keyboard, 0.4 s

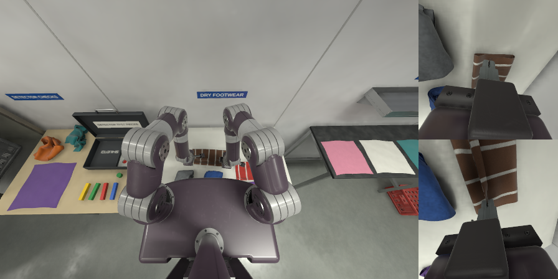R 97 880 340, -11 94 33, 10 -32 94, 3. L -116 880 356, 8 94 32, 8 -33 94, 2. Base. Head 0 60. Camera 1781, 0 87 50, 100 0 0

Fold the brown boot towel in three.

R> f3 s4 i4 j1 z15 L> f3 s4 i4 l1 z9
